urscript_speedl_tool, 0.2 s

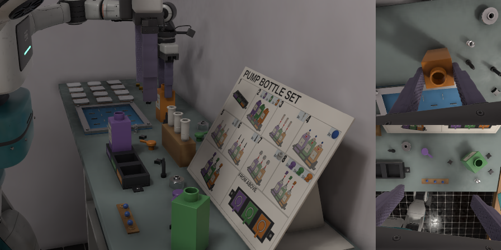R -75 220 852, 0 100 0, 18 0 -98, 128. L -69 411 1502, 0 100 0, 36 0 -93, 51. Base. Camera 509, 1 33 94, 100 -2 0

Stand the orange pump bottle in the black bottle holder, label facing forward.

speedl(in_tool([0.000, 0.000, 0.000, 0.00, 0.00, 0.00]), a=5) # right
rq_move(0) # right
speedl(in_tool([-0.003, 0.007, -0.041, 0.00, 0.00, 0.00]), a=5) # left
rq_move(165) # left
set_base([0.000, 0.000, 0.00])
